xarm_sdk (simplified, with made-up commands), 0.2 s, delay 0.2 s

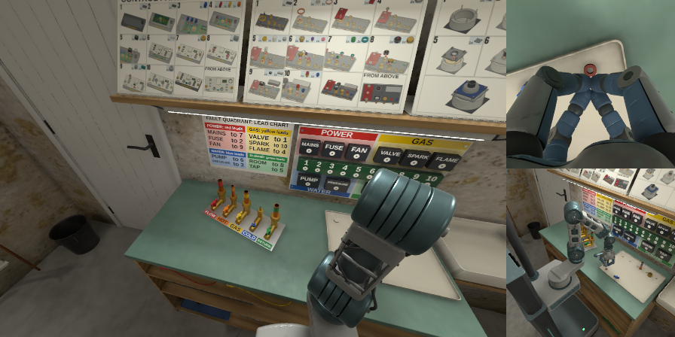R 411 -110 67, 0 1 -100, 90 43 0, 3, tips 0 -11 156, 11 0 155, 0 11 156, -11 0 156. Base. Camera 25 179 735, 78 15 -61, 19 -98 0
arm.set_servo_cartesian([410.8, -110.4, 67.1, 179.8, -0.5, 115.2])
arm.set_gripper_position(19)
arm.move_thumb(0.0, -11.4, 155.8)
arm.move_index(11.0, 0.0, 155.2)
arm.move_middle(0.0, 11.1, 155.6)
arm.move_ring(-10.8, 0.0, 155.6)
base.move(0.0, 0.0, 0.0)

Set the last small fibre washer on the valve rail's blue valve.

arm.set_servo_cartesian([410.8, -110.7, 64.0, 179.9, 0.0, 115.1])
arm.set_gripper_position(40)
arm.move_thumb(0.0, -13.1, 156.7)
arm.move_index(14.0, 0.0, 156.9)
arm.move_middle(0.0, 13.1, 157.2)
arm.move_ring(-13.7, 0.0, 157.1)
